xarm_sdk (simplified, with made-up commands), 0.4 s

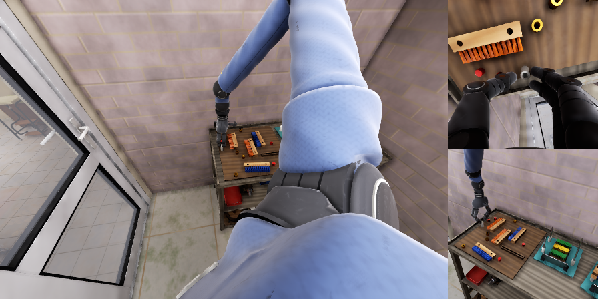R 625 -583 83, 0 0 -100, -57 82 0, 25, tips 0 -25 177, 15 23 178, -15 24 179. Base. Head -46 44. Camera 112 -67 735, 49 -51 -70, -72 -69 0
arm.set_servo_cartesian([625.3, -583.5, 82.6, -180.0, -0.1, -145.1])
arm.set_gripper_position(142)
arm.move_thumb(0.0, -24.6, 176.9)
arm.move_index(15.2, 23.1, 178.4)
arm.move_middle(-15.2, 23.6, 178.7)
base.move(0.0, 0.0, 0.0)
head.move(-46.0, 44.5)

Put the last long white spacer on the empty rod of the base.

arm.set_servo_cartesian([625.8, -581.8, 55.8, -179.9, 0.0, -145.1])
arm.set_gripper_position(144)
arm.move_thumb(0.0, -24.7, 176.8)
arm.move_middle(-15.2, 23.7, 178.6)
